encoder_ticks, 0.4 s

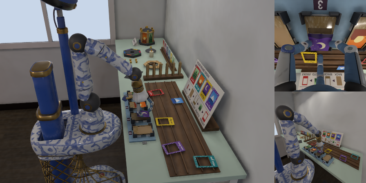R joints 13 -11 10 139 5 39 -67, 371 10 59, 21 0 -98, 48 87 10, 49, tips 0 -34 146, 29 19 146, -25 15 145. Torso joints 440. Base. Camera 206 -1128 895, 9 85 -52, 99 -11 0
2193,1924,2162,3632,2105,2494,1289,49,0,-34,146,29,19,146,-25,15,145,440,0,0,2048

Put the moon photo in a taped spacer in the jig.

2189,1930,2155,3644,2117,2476,1262,34,0,-31,145,26,15,146,-25,15,145,440,0,0,2048
